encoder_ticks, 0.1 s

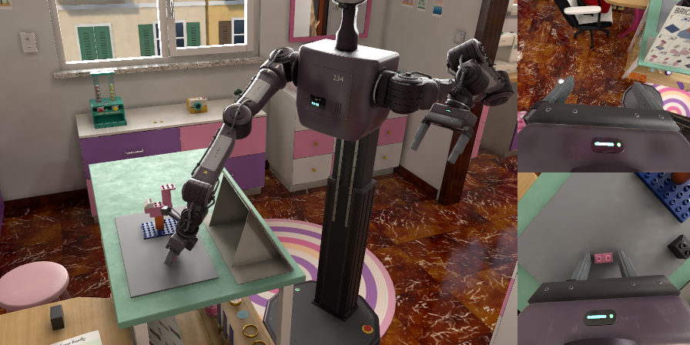R joints 66 -1 -111 17 -63 -14 6, 624 -214 22, 13 -41 -90, -94 -34 1, 50. L joints 92 144 -44 146 -78 40 -93, 258 418 468, 56 -11 -82, -33 -94 -10, 110. Torso joints 865. Base. Camera 1404 782 961, -69 -57 -45, -64 76 2
2800,2034,789,2244,1329,1887,2115,50,3098,3690,1548,3712,1160,2502,989,110,865,0,0,2048

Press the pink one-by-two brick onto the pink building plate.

2787,1996,791,2167,1332,1902,2079,20,3097,3690,1548,3720,1160,2501,989,110,865,0,0,2048
